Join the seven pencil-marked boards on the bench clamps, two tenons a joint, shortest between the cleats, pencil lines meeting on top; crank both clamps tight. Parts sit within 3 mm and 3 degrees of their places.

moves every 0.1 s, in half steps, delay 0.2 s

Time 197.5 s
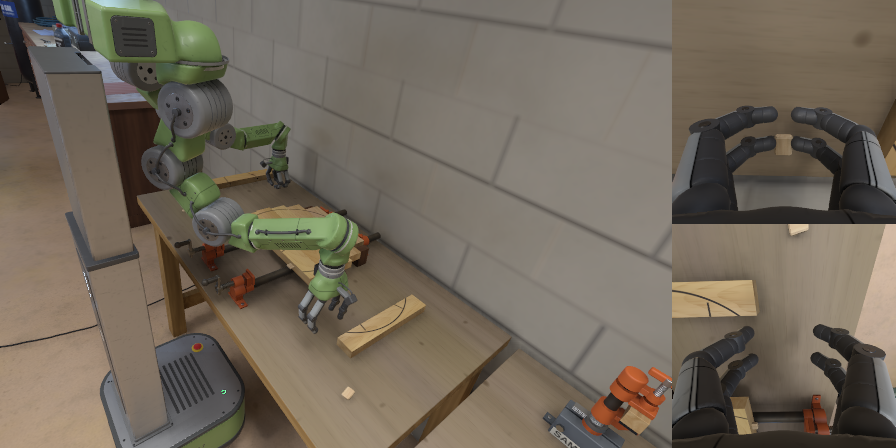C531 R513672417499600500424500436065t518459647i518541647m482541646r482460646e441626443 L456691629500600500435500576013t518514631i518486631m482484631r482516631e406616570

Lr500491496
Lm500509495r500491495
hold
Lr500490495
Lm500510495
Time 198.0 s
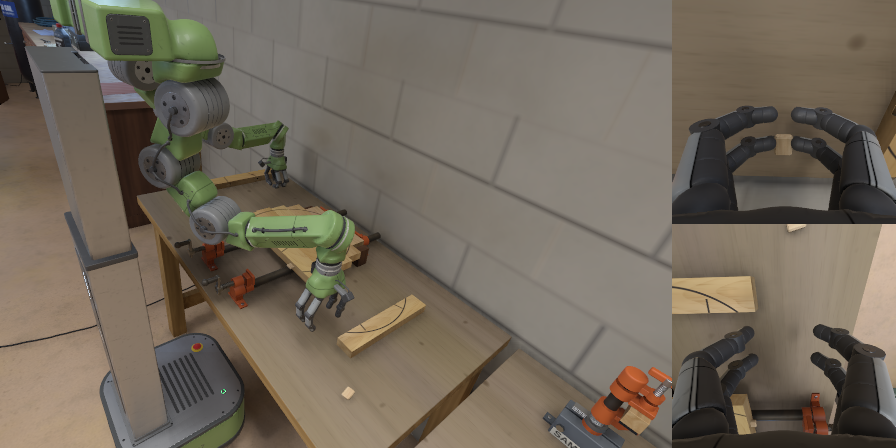C531 R512672418500600500424500436065t518459647i518541647m482541646r482460646e441626443 L454691629500600500435500576013t518514631i518486631m482484631r482516631e406616570

hold
Lr500489494
hold
Lm500511494
R499498498e502504499 L499496498e500508500
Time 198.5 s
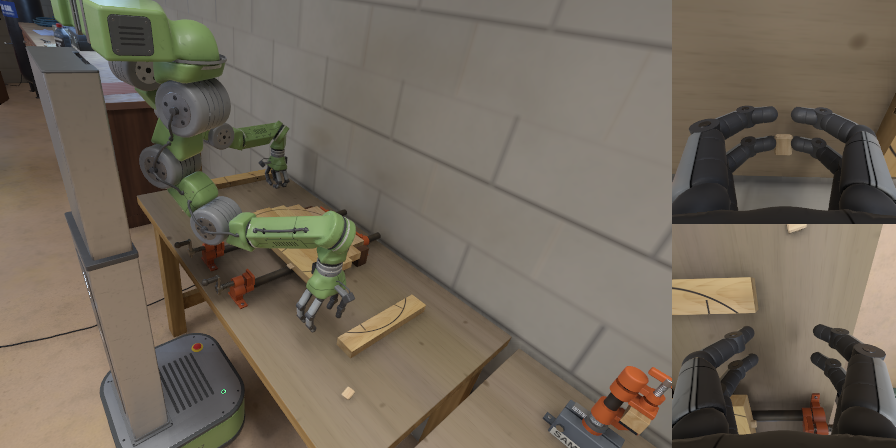C531 R512672417500600500424500436065t518459647i518541647m482541646r482460646e441626443 L454691629500600500435500576013t518514631i518486631m482484631r482516631e406616570

Re504510498 Lm500512494r500488494e499520498
Re506516499 Le499528498
Re506516499 Lr500488493e500530500
Re506516499 Lr500487493e503530501
Re506516499 L497500499m500513493e503528501
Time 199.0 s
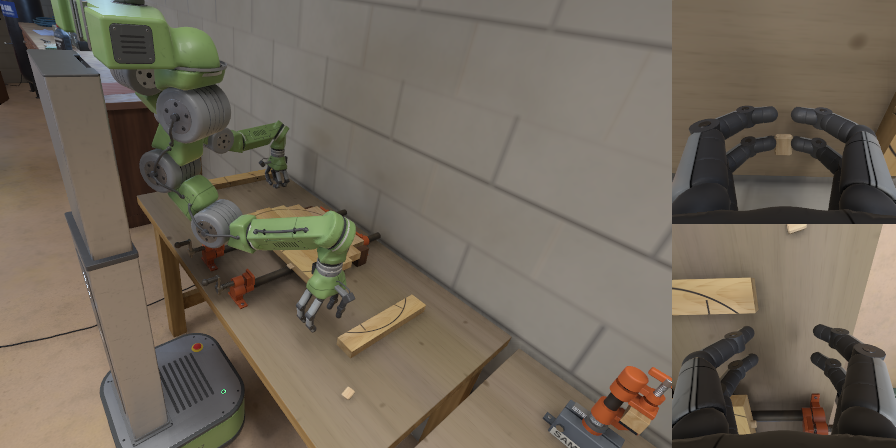C531 R512672417500600500424500436065t518459647i518541647m482541646r482460646e442629443 L454691629500600500435500576013t518514631i518486631m482484631r482516631e405622569

R498500501e506514499 Le504524503
Re506510499 L497500499e504516503
Lr500486492
R499498498 Lm500514493
Re503498501 Le504498503
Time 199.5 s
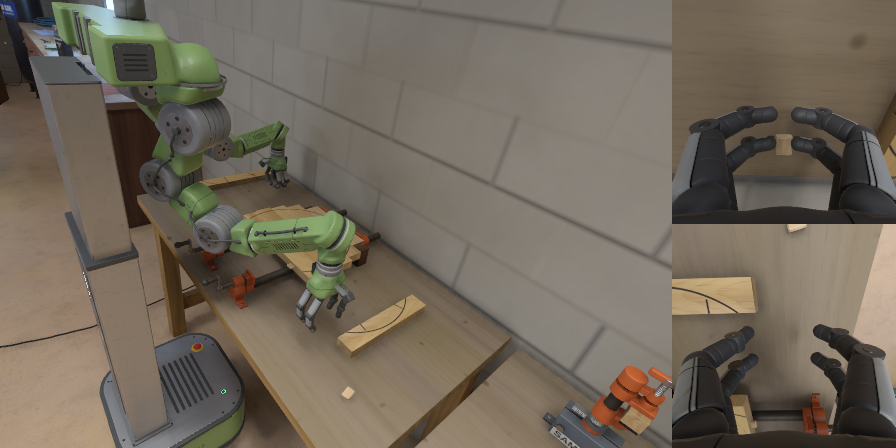C531 R512672417500600500424500436065t518459647i518541647m482541646r482460646e442632442 L454691629500600500435500576013t518514631i518486631m482484631r482516631e405627569

hold
Lm500515492r500485492
L498498496t500497500i500503500m500508496r500492496
L495494478t500495500i500505500m500503499r500497499
L491490453i500505500m500502499r500498499
L488486423t500496500i500505500m500501499r500499499
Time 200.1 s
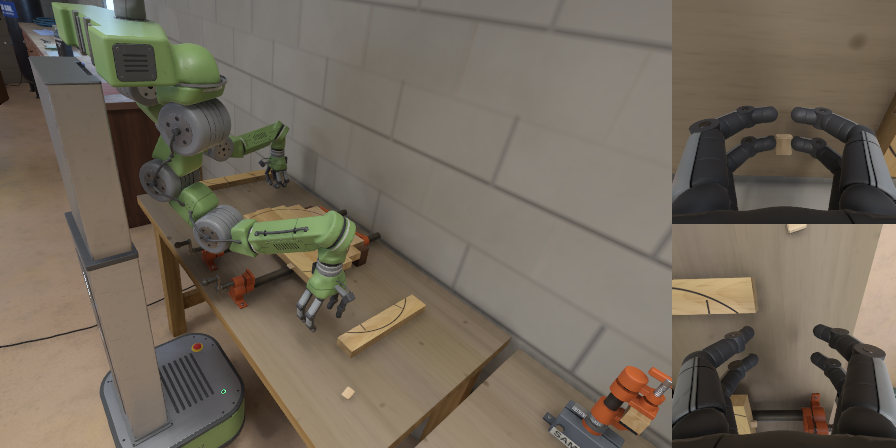C531 R512672417500600500424500436065t518459647i518541647m482541646r482460646e443631442 L454691629500600500435500576010t518513631i518487631m482484631r482516631e405629568

L485482404t500497500i500505500
L484480390t500497500i500505500
L482480387t500497500
L481480385t500500499i500502499m500503499r500497499
L481480385t500500498i500503497m500504498r500496498
